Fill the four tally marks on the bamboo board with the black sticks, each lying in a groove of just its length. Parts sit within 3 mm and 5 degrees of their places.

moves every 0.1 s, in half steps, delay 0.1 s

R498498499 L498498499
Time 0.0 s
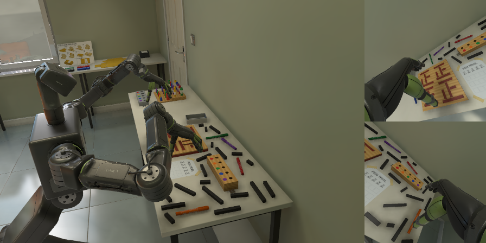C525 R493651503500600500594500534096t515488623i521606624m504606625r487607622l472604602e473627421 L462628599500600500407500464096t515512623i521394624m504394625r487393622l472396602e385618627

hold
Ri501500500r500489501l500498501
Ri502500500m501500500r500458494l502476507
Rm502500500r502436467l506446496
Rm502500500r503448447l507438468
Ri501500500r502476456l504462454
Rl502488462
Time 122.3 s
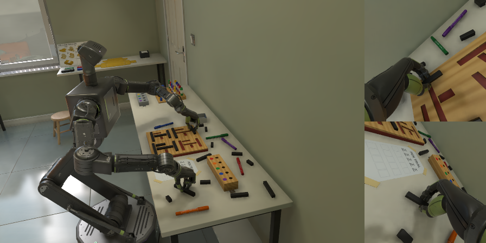C525 R490705514501600501566498575013t515530625i524558626m506560625r490541566l479539560e403643482 L504700652501600500402502482010t515468624i524442624m506443625r490457556l478458551e442653715

Rt502521493i499495497m500491497r500500497
R499496502t502519494i499493498l501500497 Lt500487496i499504499m500507497
R499488502t502517494i499492497r500500497l501501497 L499498502t500496499i500501500m500503499
R499478504m499490496r500500497 L499498504t500501500i500499500m500499500
R498468515502502499500l500500498e497486497 L499498502t500503500i500497500m500497500
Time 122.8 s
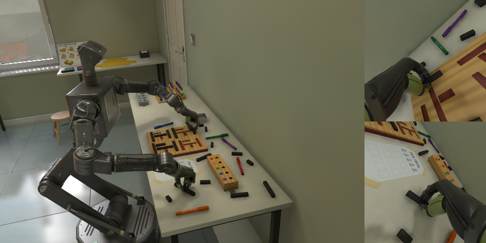C525 R490703514501600501566498575010t515534624i524559625m507559625r490541562l479539556e403642482 L504700652502600501402502482012t515469625i524442625m507443625r490457556l478458551e442653715

R498458532501506498500r500500497l500500498e495482495 L498496501t500504500i500495500m500496500
R497452559501512496500e495480495 L498486501i500496500
R496450580501516496500i498493498r500501497l500501498e499486498 L499474502t500504500i500495500m500493500r500501501l500500501
R494452595503520495500 L499462504501500502500i500496500m500493500r500502504l501502504
R496454600505520495500 L499452504499500502500i500496501r500501503l501503504
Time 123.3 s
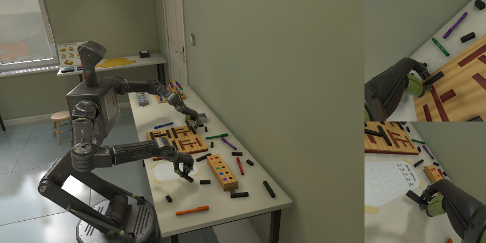C525 R489692528504600502573495568010t516534624i524560625m506559625r491541558l479540553e402638481 L504697652501600501402502482023t515474625i524436625m507436625r490457556l478458551e442652716

R495462605505520495500t501516495r499501498l500501498 L500454500499500502500r500502506l500501503e509474502
R495472605503520495500 L500462500r500501504l501502503
R495484607503520495500 L500478500r500500504l501502503
R496492609502522493500 L500490500t500499500r500499503l501501503
R494498609502522493500e572524543 Lr500500502
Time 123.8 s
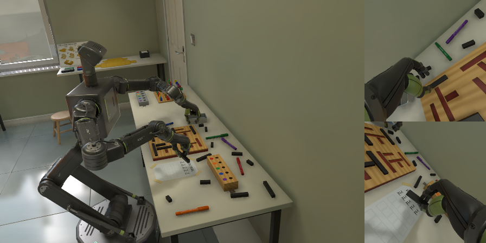C525 R489685556510599503584489553010t516534624i523560625m506558625r490542556l478541551e411640484 L504688652500600500402500482028t515475625i524432626m507433625r490459563l479462557e444647716

R494500609500522494500e581526555 Lr500500502
R496504609500520494500e584532567 Lr500501501l500500501
R495510607500520494500e584538581 Lr500501501
R495516607500520494500e578542591 Ll500499501
R494518603500520494500e570542599
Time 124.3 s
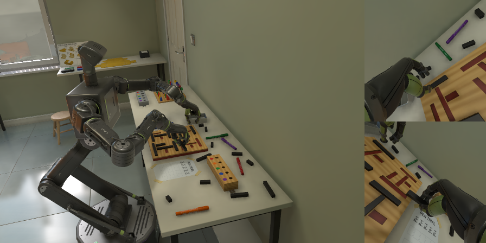C525 R488687586517599501592484536010t516534624i523560625m506558625r490542556l478541551e432648500 L504688652500600500402500482027t515474625i524432626m507433625r490460566l479462559e444647716

R495522590500518494500t500517495r500501500l500501500e555540597
R495522576500516494500e541532584
R496522555501510496500
R497516534499506498500
R498508515500502500500
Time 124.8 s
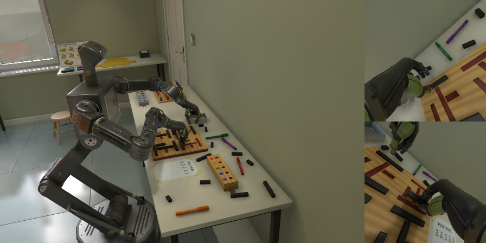C525 R488693607521598499595479523010t515534625i523560625m506558625r490543556l478542551e445657523 L504688653500600500402500482027t515474625i524432626m507433625r490460566l479461559e444647716

R499502502
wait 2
R498498499
hold
L498498499
R497500497
hold
